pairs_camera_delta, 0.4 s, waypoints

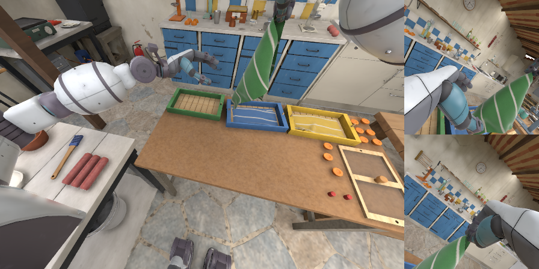R 215 -330 365, 30 15 94, 23 -97 8, 0, tips 21 54 152, 33 64 155, 6 59 153. L 33 -253 539, 92 37 14, -27 85 -46, 91, tips 21 -2 153, 30 -114 155, 6 -113 155. Base. Head 15 54. Camera 595, 0 -58 -81

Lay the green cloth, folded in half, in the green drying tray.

R: position x=+0 y=+0 z=+0 thumb thumb_x=+4 thumb_y=+26 thumb_z=-12 index index_x=-5 index_y=-22 index_z=-10 middle middle_x=+1 middle_y=-7 middle_z=-4 | L: position x=+109 y=+67 z=+76 rotation rx=-1.3 ry=-20.2 rz=+12.1 grip=+19 thumb thumb_x=+0 thumb_y=+10 thumb_z=+0 index index_x=+0 index_y=-9 index_z=+0 middle middle_x=+0 middle_y=-10 middle_z=+0 | base forward=+0 left=+0 turn_left=+0.0
